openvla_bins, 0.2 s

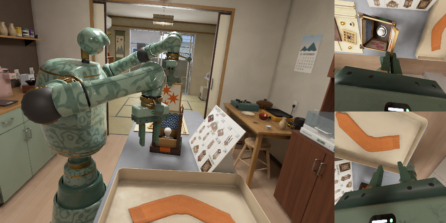R -60 96 631, -8 95 30, -84 10 -53, 40. L 16 -146 998, -8 95 30, -12 29 -95, 5. Base. Camera 1405, 7 -95 -30

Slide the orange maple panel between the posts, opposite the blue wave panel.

128 128 128 128 128 128 93 127 131 129 128 128 128 0 128 128 128
